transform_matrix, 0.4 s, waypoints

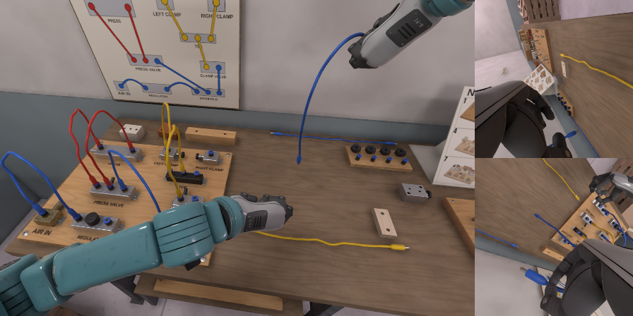R 541 -291 437, 94 -13 -30, -18 59 -79, 0, tips 18 38 107, 19 52 108, 7 45 62. L 397 -101 183, 81 -24 -53, 31 95 4, 14, tips 17 -27 106, 18 -67 108, 6 -43 75. Base. Head -7 46. Camera 135 -10 584, 69 -9 -72, -13 -99 0
right matrix: -0.279 -0.176 0.944 0.541 -0.799 0.587 -0.127 -0.291 -0.532 -0.790 -0.305 0.437; gripper: 0.000; thumb: 0.018 0.038 0.107; index: 0.019 0.052 0.108; middle: 0.007 0.045 0.062
left matrix: -0.495 0.306 0.813 0.397 0.195 0.951 -0.240 -0.101 -0.847 0.039 -0.531 0.183; gripper: 0.014; thumb: 0.017 -0.027 0.106; index: 0.018 -0.067 0.108; middle: 0.006 -0.043 0.075
base: 0.000 0.000 0.000
head: -0.128 0.800

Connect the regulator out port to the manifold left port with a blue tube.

right matrix: -0.281 -0.176 0.943 0.541 -0.798 0.589 -0.127 -0.290 -0.533 -0.789 -0.306 0.437; thumb: 0.019 0.051 0.099; index: 0.022 0.040 0.101; middle: 0.007 0.046 0.061
left matrix: -0.434 0.393 0.811 0.397 0.188 0.920 -0.345 -0.135 -0.881 0.003 -0.473 0.153; gripper: 0.012; thumb: 0.018 -0.027 0.106
base: 0.001 0.001 0.001
